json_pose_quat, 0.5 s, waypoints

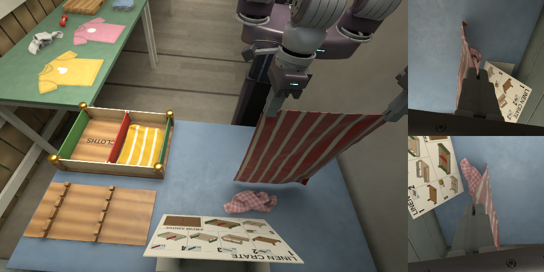R 520 -124 1297, 14 1 -99, -98 -13 -14, 2. L 480 173 1312, 14 1 -99, 98 13 14, 2. Base. Camera 864 -254 1644, -55 -5 -83, -18 98 6
{"right": {"position": [0.520, -0.124, 1.297], "rotation": [0.049, -0.749, 0.659, -0.047], "gripper": 0.002}, "left": {"position": [0.480, 0.173, 1.312], "rotation": [0.048, 0.657, 0.751, 0.051], "gripper": 0.002}, "base": [0.000, 0.000, 0.000]}

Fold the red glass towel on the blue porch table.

{"right": {"gripper": 0.000}, "left": {"position": [0.479, 0.173, 1.312], "gripper": 0.006}}
